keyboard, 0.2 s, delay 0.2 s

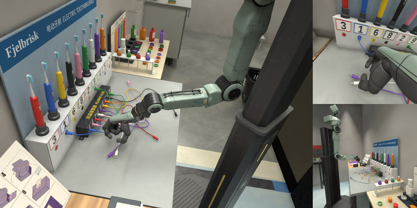R -106 774 720, -16 93 -32, -89 0 46, 12, tips 22 34 129, 23 78 130, 8 52 90, -13 48 80. Base. Camera 844, 7 60 80, 99 -11 0

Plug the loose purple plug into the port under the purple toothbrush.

> a7 f10 s14
